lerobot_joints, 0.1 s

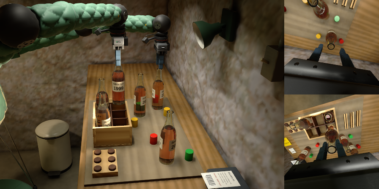R joints -44 144 58 102 124 -83 57, 739 -162 335, 0 0 -100, 7 100 0, 27. L joints 104 10 -92 56 -79 98 -137, 973 -35 265, 0 0 -100, 7 100 0, 55. Torso joints 523. Camera 582 -1369 756, 20 88 -43, 98 -21 3
{"right_j1.pos": -43.7, "right_j2.pos": 143.7, "right_j3.pos": 58.3, "right_j4.pos": 101.6, "right_j5.pos": 124.5, "right_j6.pos": -83.3, "right_j7.pos": 56.7, "right_grip.pos": 25, "left_j1.pos": 104.3, "left_j2.pos": 10.0, "left_j3.pos": -91.8, "left_j4.pos": 55.9, "left_j5.pos": -78.9, "left_j6.pos": 98.0, "left_j7.pos": -137.3, "left_grip.pos": 50, "t1.pos": 522.7}

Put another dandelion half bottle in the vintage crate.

{"right_j1.pos": -43.6, "right_j2.pos": 143.7, "right_j3.pos": 58.4, "right_j4.pos": 101.5, "right_j5.pos": 124.5, "right_j6.pos": -83.3, "right_j7.pos": 56.7, "right_grip.pos": 0, "left_j1.pos": 104.3, "left_j2.pos": 10.0, "left_j3.pos": -91.8, "left_j4.pos": 56.0, "left_j5.pos": -78.9, "left_j6.pos": 98.0, "left_j7.pos": -137.3, "left_grip.pos": 50, "t1.pos": 522.9}
